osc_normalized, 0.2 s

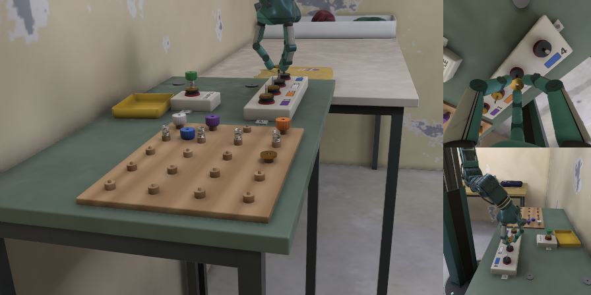R 469 -228 83, 0 0 -100, -87 -50 0, 22, tips 0 -19 152, 17 10 153, -17 10 153. Base. Camera -68 785 292, 54 -77 -34, -83 -56 -4

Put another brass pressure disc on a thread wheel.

[0.000, -0.001, -0.022, 0.000, 0.000, 0.000, 0.90, 0.000, 0.000, 0.000, 0.000, 0.000, 0.000, 0.000, 0.000, 0.000, 0.000, 0.000, 0.000]
